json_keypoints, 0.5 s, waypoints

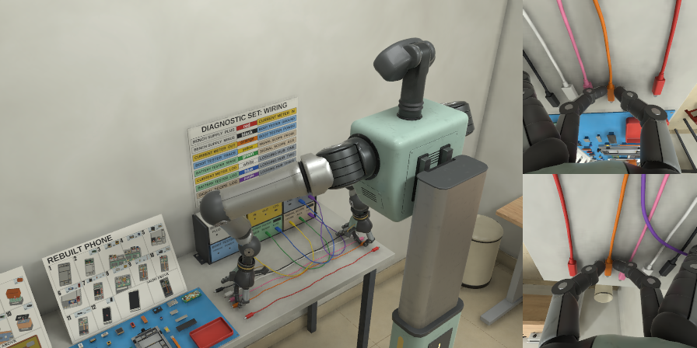R 351 -185 19, 5 -21 -98, 97 24 0, 9, tips 0 -15 145, 23 103 129, 0 11 147, -23 103 129. L 365 400 19, 5 21 -98, -98 18 -1, 8, tips 0 15 145, 23 -103 129, 0 -11 147, -23 -103 129. Base. Camera -779 1056 1299, 72 -48 -50, -57 -82 -3
{"right": {"points": [344.2, -159.8, 135.8, 336.7, -188.2, 18.5, 364.7, -181.3, 18.6], "thumb": [0.0, -15.4, 144.8], "index": [23.0, 102.8, 129.0], "middle": [0.0, 11.1, 147.0], "ring": [-23.0, 102.6, 129.0]}, "left": {"points": [359.2, 375.3, 136.3, 350.9, 402.6, 18.9, 378.7, 397.5, 19.1], "thumb": [0.0, 14.9, 145.2], "index": [23.0, -102.7, 129.0], "middle": [0.0, -11.1, 147.3], "ring": [-23.0, -102.7, 128.9]}, "base": [0.0, 0.0, 0.000]}

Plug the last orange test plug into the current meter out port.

{"right": {"points": [345.3, -158.0, 146.5, 342.3, -185.2, 29.3, 361.7, -180.5, 29.4], "thumb": [0.0, -7.5, 141.7], "index": [23.0, 93.1, 137.5], "middle": [0.0, -0.7, 141.2], "ring": [-23.0, 93.0, 137.1]}, "left": {"points": [360.7, 373.3, 146.4, 357.0, 399.6, 29.0, 376.6, 396.0, 29.3], "thumb": [0.0, 6.1, 141.0], "index": [23.0, -92.3, 137.7], "middle": [0.0, 1.1, 140.7], "ring": [-23.0, -92.4, 137.7]}, "base": [0.1, -0.1, 0.000]}
